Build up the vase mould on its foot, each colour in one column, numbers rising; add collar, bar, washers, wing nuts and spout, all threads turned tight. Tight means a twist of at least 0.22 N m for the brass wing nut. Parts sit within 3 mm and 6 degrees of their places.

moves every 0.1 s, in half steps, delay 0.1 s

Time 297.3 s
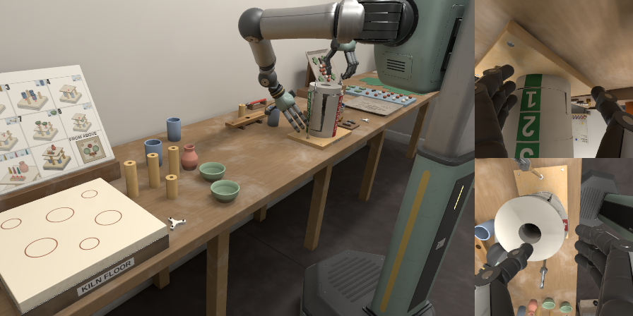C526 R604563584500600500575500433057t500462645i523537647m500536647r477537646e664460618 L573617594564577504493500600104t500562645i523440647m500440646r477440647e517519526

hold
hold
L508498501
L512498502
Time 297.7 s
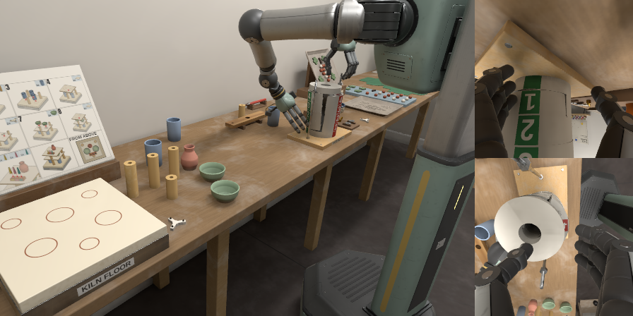C526 R604563584500600500575500433057t500462645i523537647m500536647r477537646e664460618 L573617594564577505493500600104t500562645i523440647m500440646r477440647e517520527

L513500500
L508500501
L508500501
L508498501
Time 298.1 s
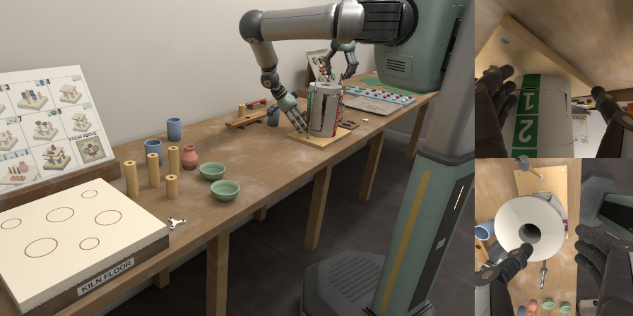C526 R604563584500600500575500433057t500462645i523537647m500536647r477537646e664460618 L575618595564577504493500600104t500562645i523440647m500440646r477440647e518520527

L506498500
L506498500
hold
hold
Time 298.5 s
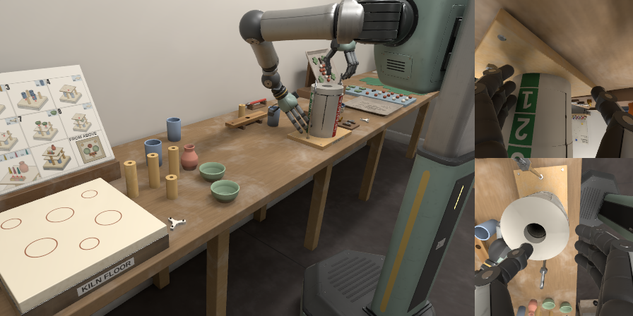C526 R604563584500600500575500433057t500462645i523537647m500536647r477537646e664460618 L576618595564577504493500600104t500562645i523440647m500440646r477439647e518520528

hold
R507488509 L493492495
R513478524499498502500 L482484491
R525478551499496502500 L470474488
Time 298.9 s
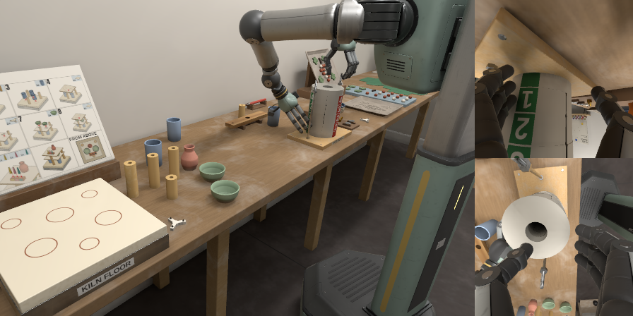C526 R604562585500600500575500433057t500462645i523537647m500536647r477537646e665460618 L576617595564577505493500600104t500562645i523440647m500440646r477439647e517520527

R536484578500494500500 L463464485
R540492590500494500500 L463446485
R541496595500494500500e562504516 L463432485
R543498596502494501500e555506511 L464426483
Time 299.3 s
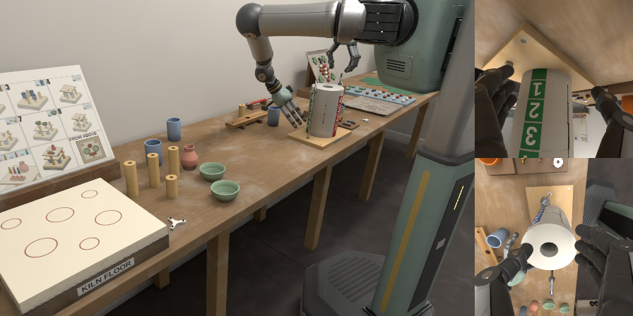C526 R611559600500600500577500437057t500462645i523537647m500536647r477537646e678460622 L568609592564577505493500600104t500562645i523440647m500440646r477439647e514514521

R545500596503494499500e553510512 L466428482
R543504596503494499500e545512511 L477448488
R541506595502494501500e537512509 L487470493
R542506597500494500500e533512507 L493484495
